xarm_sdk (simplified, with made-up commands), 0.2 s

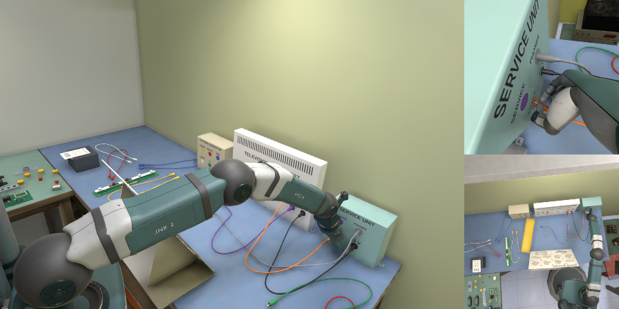R 829 125 45, 41 64 -65, 21 -76 -62, 0, tips 19 36 107, 19 57 109, 7 45 63. Base. Camera 157 -439 720, 39 81 -43, 91 -41 5
arm.set_servo_cartesian([828.9, 125.2, 45.4, -136.1, -26.5, -8.0])
arm.set_gripper_position(0)
arm.move_thumb(19.1, 36.0, 106.6)
arm.move_index(18.6, 56.6, 108.5)
arm.move_middle(6.5, 45.0, 62.8)
base.move(0.0, 0.0, 0.0)

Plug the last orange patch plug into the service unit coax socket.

arm.set_servo_cartesian([830.1, 126.9, 44.8, -136.0, -26.5, -7.8])
arm.set_gripper_position(2)
arm.move_thumb(20.6, 53.9, 95.3)
arm.move_index(21.9, 40.1, 98.0)
arm.move_middle(6.6, 45.1, 62.8)
base.move(0.1, 0.0, 0.0)
